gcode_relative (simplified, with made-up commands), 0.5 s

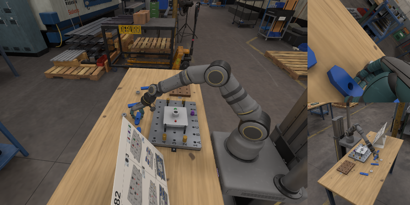R 592 -155 13, 0 0 -100, 100 5 0, 24, tips 13 21 104, 18 57 105, 3 57 105. Base. Camera 408 481 633, 11 -78 -61, -99 -13 -1

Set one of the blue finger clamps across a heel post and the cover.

G91 G1 X-65.2 Y-42.2 Z53.4 A-0.1 B-0.1 C-0.9 S8.9
